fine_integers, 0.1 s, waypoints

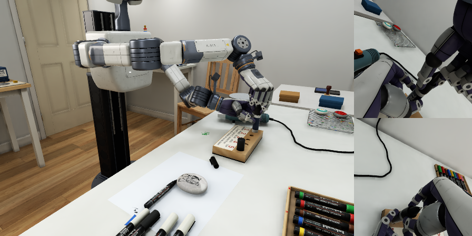R 720 -35 114, 0 0 -100, 92 -38 0, 8, tips 15 30 124, 17 62 126, 7 45 63, -10 42 56, -22 42 51. L 714 -30 74, 85 -40 -34, -43 -90 0, 8, tips 15 -31 124, 15 -61 125, 6 -45 62, -10 -43 56, -22 -42 51. Base. Camera 881 -791 350, -52 78 -35, 83 55 0
71952,-3475,11426,-26090,-17453,-22,809,1532,3044,12417,1685,6187,12552,681,4519,6265,-995,4198,5615,-2180,4183,5092,71378,-3001,7449,23327,-5231,16291,757,1460,-3052,12422,1541,-6103,12534,646,-4515,6228,-997,-4323,5567,-2197,-4197,5055,0,0,0

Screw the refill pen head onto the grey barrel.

71944,-3553,11399,-30035,-9276,25,0,1729,4536,12018,1786,4779,12148,680,4521,6257,-996,4298,5515,-2144,4183,5082,71400,-2960,7448,23319,-5327,16172,0,1585,-4290,12067,1669,-5052,12203,642,-4519,6223,-1009,-4348,5559,-2125,-4105,5111,0,4,-1
